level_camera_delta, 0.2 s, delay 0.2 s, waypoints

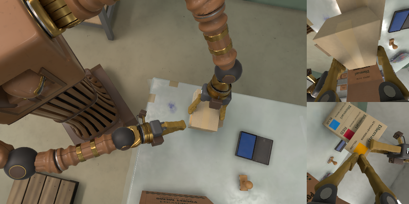R 99 782 69, 92 32 22, 24 -91 32, 0. L 186 770 113, -9 90 -42, 98 0 -20, 94. Camera 985, 0 98 19, 100 0 0

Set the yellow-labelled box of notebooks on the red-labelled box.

R497501502500500500501 L530502518500500500491
